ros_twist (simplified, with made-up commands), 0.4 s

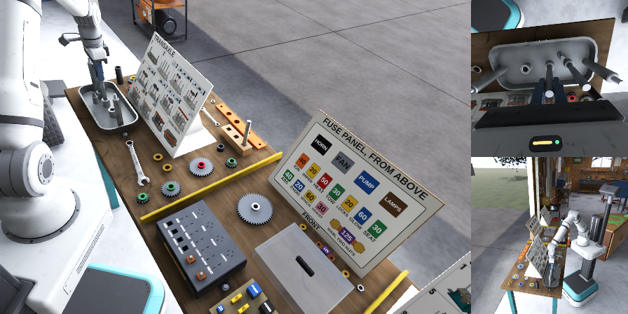R 630 143 146, -1 1 -100, 70 71 0, 15. Base. Camera -259 -441 774, 70 2 -71, 16 -98 13

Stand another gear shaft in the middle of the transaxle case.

twist: {linear: {x: 0.000, y: 0.000, z: -0.019}, angular: {x: 0.00, y: 0.00, z: 0.00}}
gripper: {position: 0.000}
cmd_vel: {linear: {x: 0.000, y: 0.000}, angular: {z: 0.000}}
